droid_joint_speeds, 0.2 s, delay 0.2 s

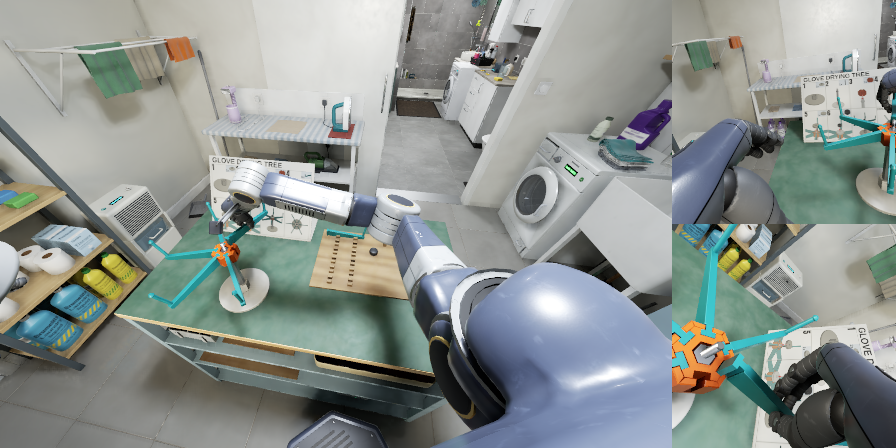R joints 19 77 -72 75 46 -70 17, 642 -55 1083, 17 -21 -96, 85 52 3, 4, tips 15 37 124, 23 56 125, 6 56 125, -10 42 56, -22 41 51. L joints 5 106 108 83 -56 -112 -87, 515 351 1168, 15 -58 -80, -92 21 -32, 96, tips 15 12 123, 21 -106 124, 4 -106 125, -13 -107 122, -28 -104 102. Torso joints 665. Base. Camera 107 -41 1531, 63 -36 -69, -50 -87 0

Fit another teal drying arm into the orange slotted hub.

[0.01, -0.05, -0.08, 0.09, -0.18, 0.04, 0.10, 1.00, 0.000, 0.000, 0.000, 0.000, 0.000, 0.000, 0.000, 0.000, 0.000, 0.001, 0.006, -0.004, -0.003, 0.006, -0.003, 0.00, 0.00, 0.00, 0.00, 0.00, 0.00, 0.00, 0.00, 0.000, 0.000, 0.000, 0.000, 0.000, 0.000, 0.000, 0.000, 0.000, 0.000, 0.000, 0.000, 0.000, 0.000, 0.000, 0.000, 0.000, 0.000, 0.00]
